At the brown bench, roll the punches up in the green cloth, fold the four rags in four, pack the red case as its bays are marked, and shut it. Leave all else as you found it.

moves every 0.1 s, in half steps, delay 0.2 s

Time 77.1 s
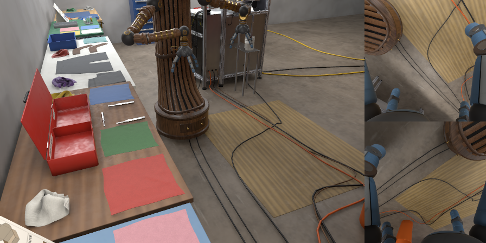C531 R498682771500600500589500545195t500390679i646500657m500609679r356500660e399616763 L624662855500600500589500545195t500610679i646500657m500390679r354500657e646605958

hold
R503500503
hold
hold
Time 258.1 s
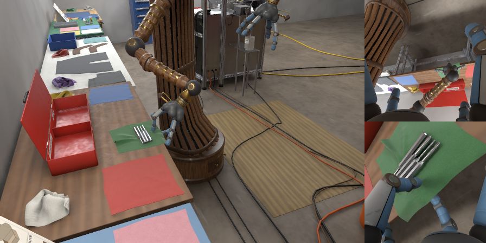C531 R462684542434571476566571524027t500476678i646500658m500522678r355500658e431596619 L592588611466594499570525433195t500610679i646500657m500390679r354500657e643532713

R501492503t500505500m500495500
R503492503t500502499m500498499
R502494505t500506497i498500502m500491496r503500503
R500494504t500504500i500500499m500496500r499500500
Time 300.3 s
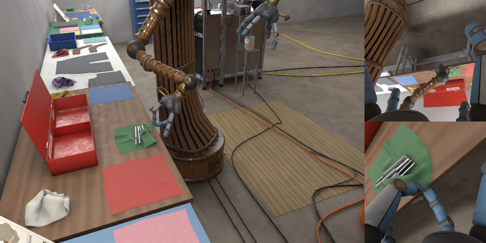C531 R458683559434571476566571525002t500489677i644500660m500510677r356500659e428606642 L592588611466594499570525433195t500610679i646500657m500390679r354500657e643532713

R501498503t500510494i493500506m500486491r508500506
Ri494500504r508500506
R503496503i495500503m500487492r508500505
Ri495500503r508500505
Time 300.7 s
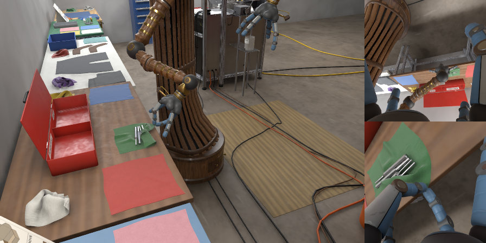C531 R459683559434571476566571525000t500491676i635500667m500507675r363500665e428606642 L592588611466594499570525433195t500610679i646500657m500390679r354500657e643532713

Ri493500505r508500505
Ri492500505r508500505
Ri495500503r508500505
Ri501500499r509500504
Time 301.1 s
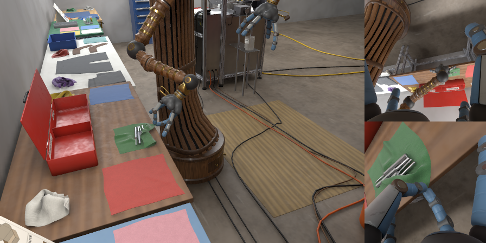C531 R459683559434571476566571525000t500491676i628500672m500507675r373500671e428606642 L592589611466594499570525433195t500610679i646500657m500390679r354500657e643532713

R499496504i500500499r507500504
R495486502502500494500i498500501r505500502
R491476501504500491500i496500502
R490474503502500488500i495500502
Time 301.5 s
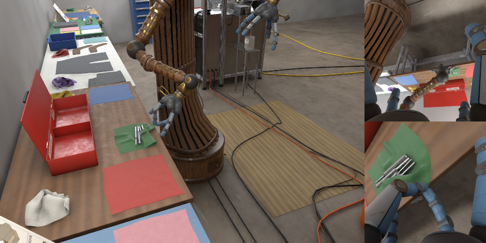C531 R459682560434571476567570525000t500491676i624500673m500507675r382500676e428606642 L592589611466594499570525433195t500610679i646500657m500390679r354500657e643532713

R490474503502500488500i497500501
R483472504506502483500i497500501
R477472504511502476500i496500502
R473470505510500474500
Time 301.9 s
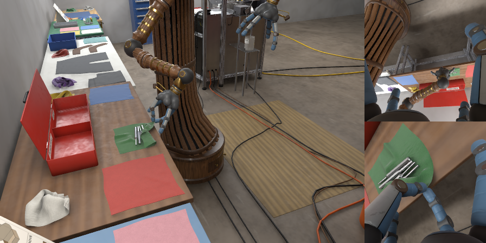C531 R457677560441578478573563527000t500491676i619500675m500507675r384500677e424604645 L592588611466594499570525433195t500610679i646500657m500390679r354500657e643532713

R473470505508500473500
R473470505510500474500i499500500
R473472505510500474500
R466480504511500472500
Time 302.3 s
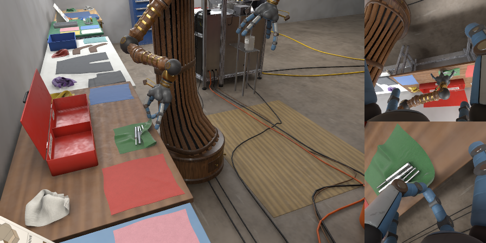C531 R452672560457589484584546530000t500491676i616500677m500506675r384500677e417601652 L592588611466594499570525433195t500610679i646500657m500390679r354500657e643532713

R462486505511500470500
R460488504512500468500
R460490504510500467500
R458490504510500467500
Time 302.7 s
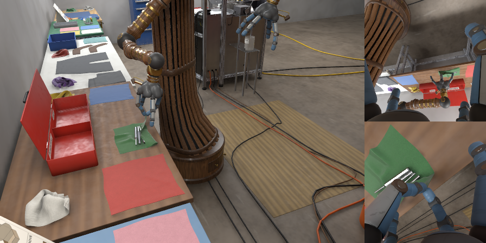C531 R446668561477597492591524534000t500491676i615500677m500506674r384500677e412598658 L593589611466594499570525433195t500610679i646500657m500390679r354500657e643532713

R463490503511500470500
R478492502
R495496502502500494500
Re507508498
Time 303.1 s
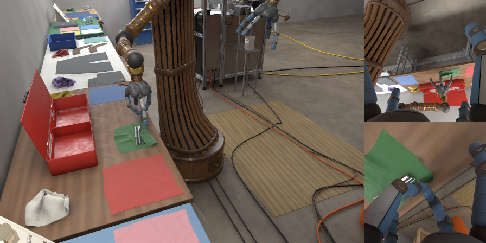C531 R438666562499600500594501535000t500491676i615500677m500506674r384500677e409595662 L592588611466594499570525433195t500610679i646500657m500390679r354500657e643532713

L500498504
hold
hold
R483502500501500492500
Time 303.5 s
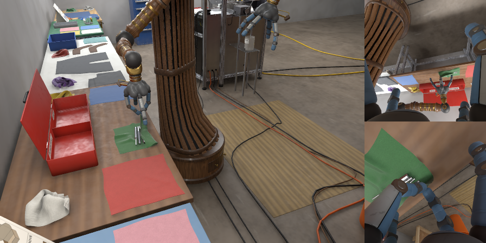C531 R438666562500600501594500535000t500491676i615500677m500506674r384500677e410596662 L593589611466594499570525433195t500610679i646500657m500390679r354500657e643532713

R468506499504500482500
R463508497508500478500
R465508497508500478500
R465508497508502479500
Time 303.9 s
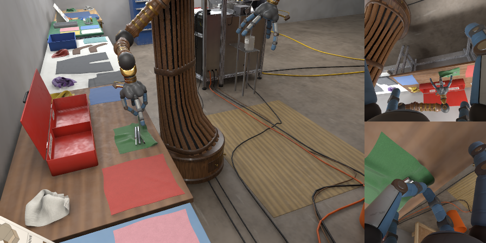C531 R434668561509600503593491535000t500491676i615500677m500505674r384500677e409595662 L593588611466594499570525433195t500610679i646500657m500390679r354500657e643532713

R465510497506502479500
R468512499504500478500
R471516498503500480500
R471518498503502482500
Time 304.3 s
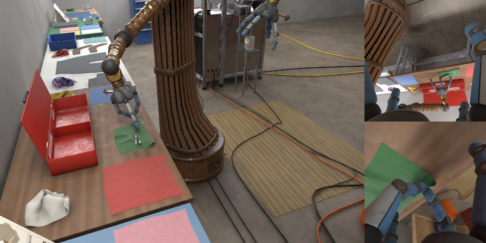C531 R427670560525596509591473533000t500491676i615500677m500505674r384500677e408594659 L593588611466594499570525433195t500610679i646500657m500390679r354500657e643532713

R471518498503502482500
R470518500503502482500
R475518499503502482500
R485510501500502489500
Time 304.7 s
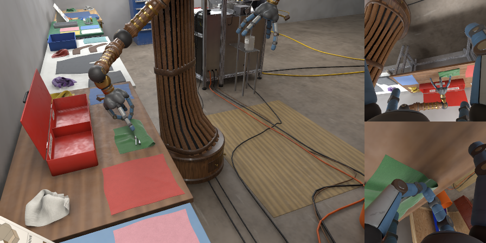C531 R422674559540591511586459532000t500491676i615500677m500505674r384500677e409593655 L593588611466594499570525433195t500610679i646500657m500390679r354500657e643532713

hold
R499496504
R499496504500500500500
hold
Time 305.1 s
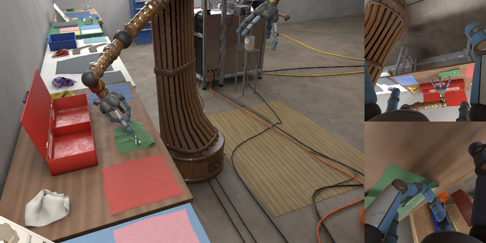C531 R419676559546588511583453530000t500491676i615500677m500505674r384500677e409592651 L592588611466594499570525433195t500610679i646500657m500390679r354500657e643532713

hold
hold
hold
R499504502t500509495
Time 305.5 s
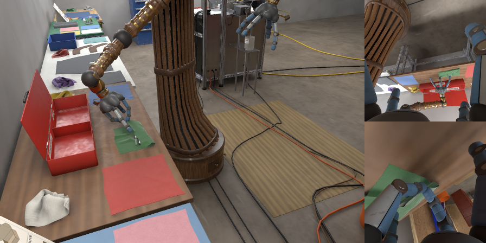C531 R419676559546588511583453530000t500491676i615500677m500505674r384500677e409592651 L593588611466594499570525433195t500610679i646500657m500390679r354500657e643532713

R499508502m500490493
R499506504t500506497i508500496m500494496r492500496
Rt500498500i517500491m500504501r479500489
Rt500493502i525500484m500510504r476500486
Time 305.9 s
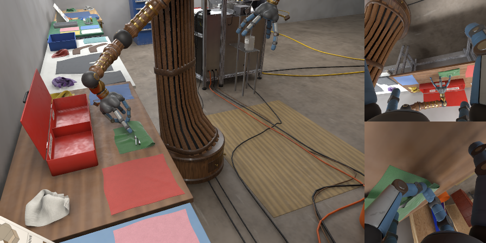C531 R419677559546588511583453530000t500491676i616500677m500505674r384500677e410592651 L593588611466594499570525433195t500610679i646500657m500390679r354500657e643532713

Rt500493502i517500489m500511505r479500485
R499498502t500495502i513500490
Rt500496501i507500494m500506502r495500496
Ri506500495m500503500r496500496
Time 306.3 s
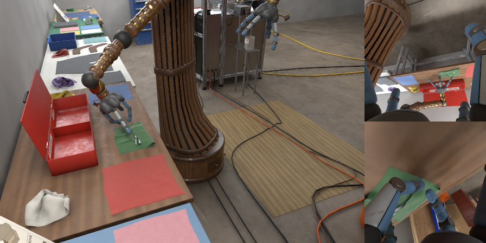C531 R419678559546588511583453530011t500484678i639500663m500515678r359500662e410593651 L592588611466594499570525433195t500610679i646500657m500390679r354500657e643532713

R499496502r497500497
Ri502500499
Rt500498500m500502500
R499498504
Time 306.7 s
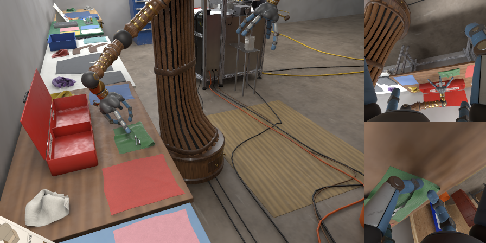C531 R419677559546588511583453530018t500481679i646500657m500519679r355500658e410592650 L593588611466594499570525433195t500610679i646500657m500390679r354500657e643532713

R497496503t500498500m500503500
R496488500499500504500t500496500m500504500
R494478500497500507500t500498500m500503500
R494474500496500509500t500495500m500505500
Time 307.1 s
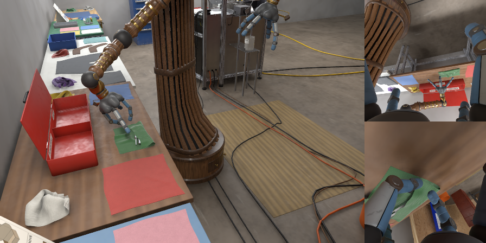C531 R419677559546588511583453530022t500479679i646500657m500521679r354500657e409592651 L593588611466594499570525433195t500610679i646500657m500390679r354500657e643532713

R494474498496500509500t500498500m500503500
R493474497497500507500t500494500m500506500
R495476496497502507500t500498500m500503501
R509480486500510511500t500493500m500507501
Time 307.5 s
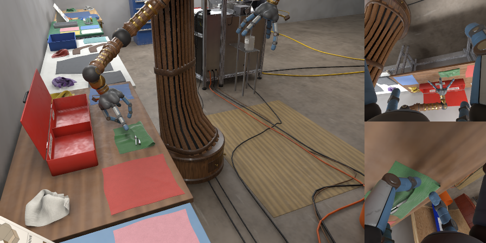C531 R417672558539592509586460531031t500475679i646500657m500525678r354500657e408591653 L593588611466594499570525433195t500610679i646500657m500390679r354500657e643532713

R527482474501520515500t500498500m500503500
R536482466503526516500t500493500m500507500
R536484466503526516500t500498500m500502500e514508475
R533484468503526516500t500494500m500507500
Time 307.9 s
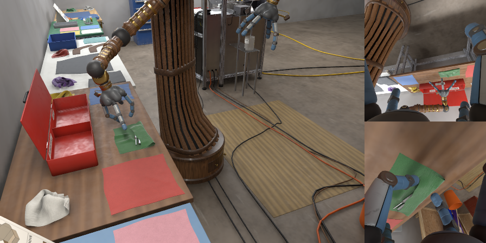C531 R420668553531595505592468522042t500469679i646500657m500531679r354500657e407590653 L592588611466594499570525433195t500610679i646500657m500390679r354500657e643532713

R533484468504526517500t500498500m500502500
R532484467504526517500t500493500m500507500
R532484467502524518500t500498500m500502500
R533484468502524518500t500493500m500507500
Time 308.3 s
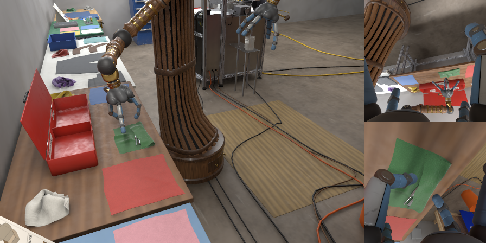C531 R426665546521598504598478504053t500464679i646500657m500536679r354500657e409591648 L593589611466594499570525433195t500610679i646500657m500390679r354500657e643532713

R533484470503524516500m500506500
R520490482501516509500
Rt500498500
hold
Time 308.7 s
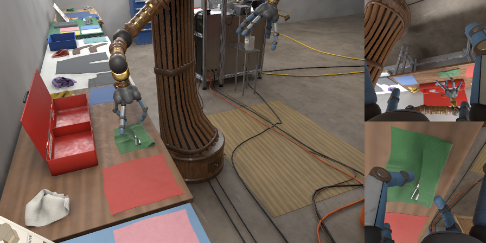C531 R433663538509600503598491485065t500457679i646500657m500542679r354500657e411590640 L593588611466594499570525433195t500610679i646500657m500390679r354500657e643532713

hold
Rm500501500
Rt500491503i495500504m500510503r505500504
Rt500472505i484500512m500530505r516500512
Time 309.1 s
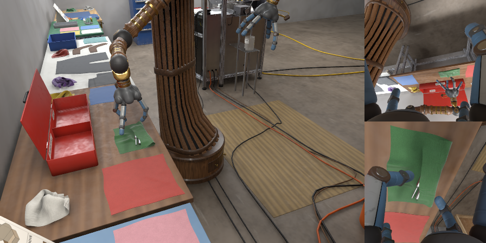C531 R434662538508600503598492482070t500455679i646500657m500545679r354500657e412590639 L592588611466594499570525433195t500610679i646500657m500390679r354500657e643532713

Rt500452503i472500517m500550502r528500518
Rt500447497i470500516m500552497r530500517
Rt500467495m500537494
Rt500483496
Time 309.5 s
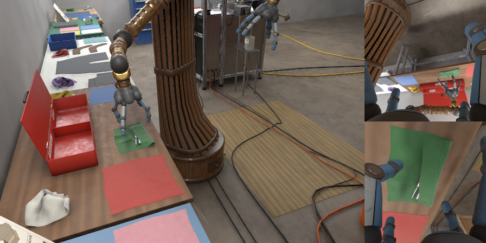C531 R434662537508600503598492483147t500416684i625500672m500583684r374500672e412590639 L593589611466594499570525433195t500610679i646500657m500390679r354500657e643532713

Rt500493498r504500501
Rt500495499
Rt500499499m500501500
Rt500506500i496500500m500497500r503500500
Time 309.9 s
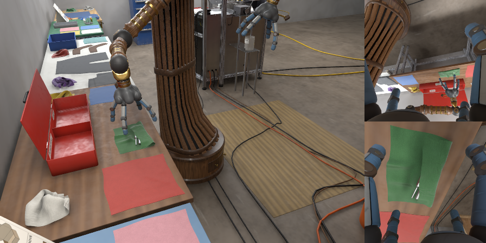C531 R434662537508600503598492483195t500390679i611500678m500609679r389500679e412590639 L592588611466594499570525433195t500610679i646500657m500390679r354500657e643532713

R502500501499502502500t500512500i491500500m500491500r508500500
R504502500499504502500t500512500i487500500m500488500r512500500
R506504500499506502500t500509500i488500500m500488500r512500500
R506506500499506502500t500506500i488500500m500488500r512500500
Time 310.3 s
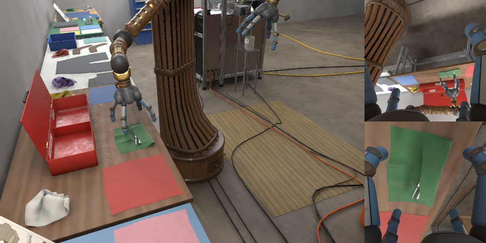C531 R434663537508600503598493482185t500398679i603500679m500603679r396500679e412590639 L592588611466594499570525433195t500610679i646500657m500390679r354500657e643532713

R506506500499504502500t500505500i488500500m500488500r512500500
R504506500499506502500t500505500i488500500m500488500r512500500
R504504500499506502500t500506500i488500500m500488500r512500500
R504504500499506502500t500508500i488500500m500488500r512500500
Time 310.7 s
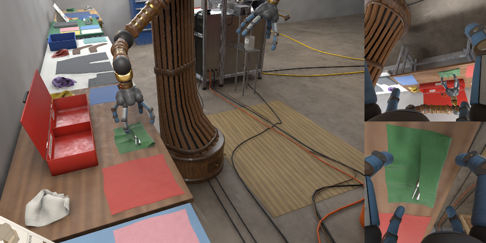C531 R435664537506600502597494478164t500406679i590500679m500590679r410500679e413591638 L593588611466594499570525433195t500610679i646500657m500390679r354500657e643532713

R504504500499506502500t500509500i488500500m500488500r512500500
R506504502499506502500t500509500i488500500m500488500r512500500
R504504501499506502500t500509500i488500500m500488500r512500500
R504506500499504502500t500510500i495500500m500495500r510500500
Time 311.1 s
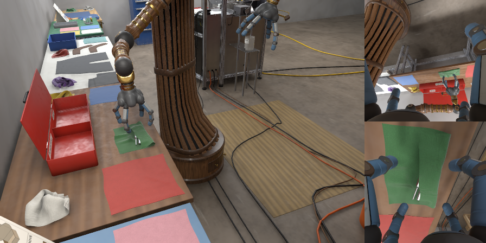C531 R436666536505600502596496473137t500417679i573500679m500573679r427500679e414592638 L593588611466594499570525433195t500610679i646500657m500390679r354500657e643532713

R504506500499504502500t500510500i495500500m500495500r505500500
R506504500499506502500t500510500i498500500m500498500r501500500
R506504500499506502500t500501500i496500500m500496500r502500500
R506504500499506502500t500503500i502500500m500502500r497500500
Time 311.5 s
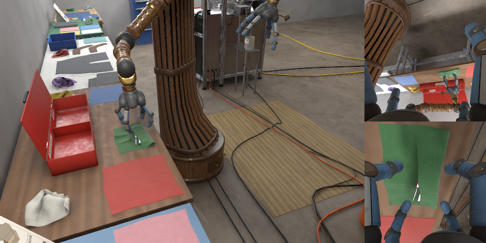C531 R437667535504600501595497469116t500429679i564500679m500565679r437500679e415593637 L593588611466594499570525433195t500610679i646500657m500390679r354500657e643532713

R504506500499506502500
R504506500499506502500t500500499i506500500m500505500r494500500
R504504500499504502500t500498500i504500500
R506504500497504501500t500498500m500503500
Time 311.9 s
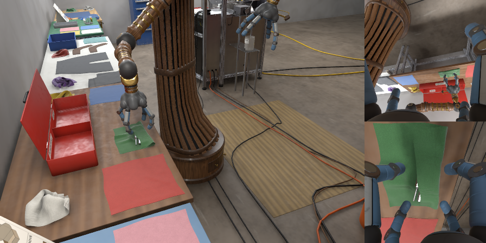C531 R439669535502600501594498465112t500433679i565500679m500565679r435500679e416594637 L593588611466594499570525433195t500610679i646500657m500390679r354500657e643532713

R504504500497506501500t500497500i503500500m500504500r497500500e513510494
R504504501499506502500i503500500
R504504500499506502500t500496500i505500500m500505500r496500500
R504506500499506502500m500503500
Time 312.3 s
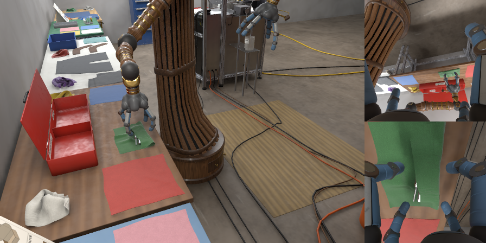C531 R440670534501600500592499461120t500430679i569500679m500569679r431500679e418595637 L593588611466594499570525433195t500610679i646500657m500390679r354500657e643532713

Rr497500500
hold
hold
R500524504
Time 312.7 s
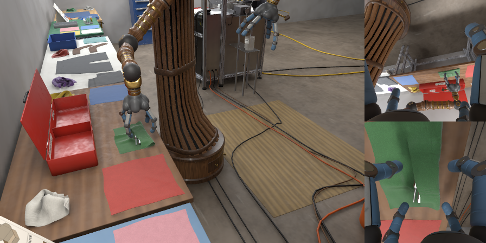C531 R441672533500600500591500458126t500427679i573500679m500573679r427500679e419596636 L593588611466594499570525433195t500610679i646500657m500390679r354500657e643532713

R500546504
R501538503
R499518502
R499508502
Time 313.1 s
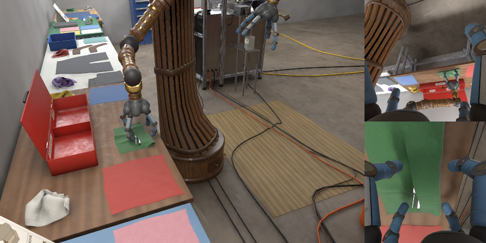C531 R441678534500600500591500458126t500427679i573500679m500573679r427500679e421597636 L593588611466594499570525433195t500610679i646500657m500390679r354500657e643532713

R499506502t500503500i497500500m500498500r503500500
R501502503i496500500m500496500r504500500
Rt500508499i489500499m500489499r511500499
R500498504t500503500i497500500m500496500r503500500
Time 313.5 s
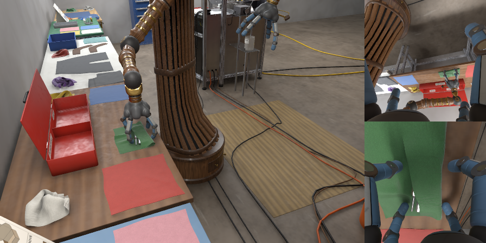C531 R441681533500600500591500458124t500428679i572500679m500572679r428500679e421598636 L592588611466594499570525433195t500610679i646500657m500390679r354500657e643532713

R502498505t500505500i494500500m500494500r506500500
Rt500501500i499500500m500500501r501500500
R503498503t500503500i495500500m500495500r506500500
Rt500509499i487500498m500487498r513500498
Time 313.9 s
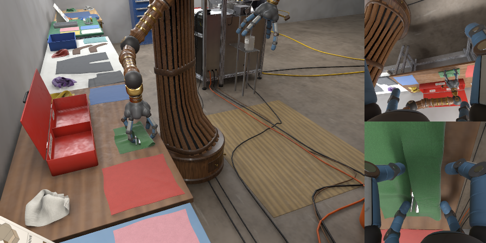C531 R441681534500600500591500458111t500434679i565500679m500565679r435500679e421598636 L593588611466594499570525433195t500610679i646500657m500390679r354500657e643532713

R503498503t500504500i496500500m500496500r504500500
Ri498500500m500498500r502500500
R502498505t500505500i494500500m500494500r507500500
R502498505t500510498i486500497m500485497r515500497
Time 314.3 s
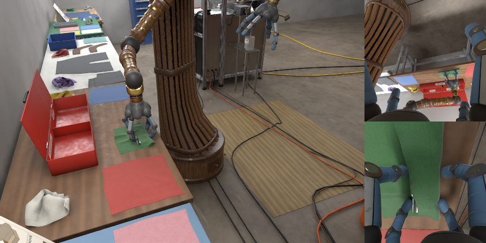C531 R442681534500600500591500458097t500440678i557500678m500557678r443500678e422598636 L592588611466594499570525433195t500610679i646500657m500390679r354500657e643532713

Rt500516496i479500494m500478494r522500494
R503498503t500512498i485500497m500484496r516500496
Rt500504500i497500501m499497500r504501500
R505498504t500501501i501499502m498501502r502502501
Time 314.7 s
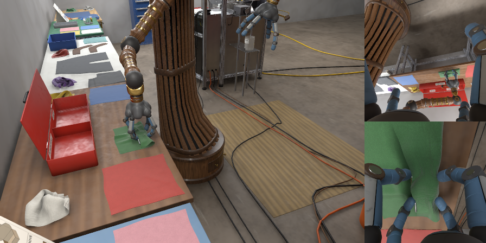C531 R442681534500600500591500458073t500450676i544501675m501543675r454499676e422599636 L592588611466594499570525433195t500610679i646500657m500390679r354500657e643532713

Rt500502500i500499501m498500501r503502500
Rt500502501m499500501
Rt500501501i500499501m499500501r501502500
Ri501499501m499501501r500502500
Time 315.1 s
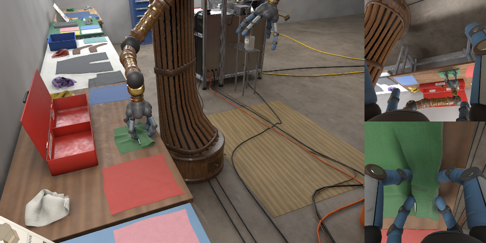C531 R443680534500600500591500458073t500451677i545501677m501544677r455498678e422599636 L592588611466594499570525433195t500610679i646500657m500390679r354500657e643532713

hold
Rr500502500
Ri501499501m499501501r500502501
Rt500500501
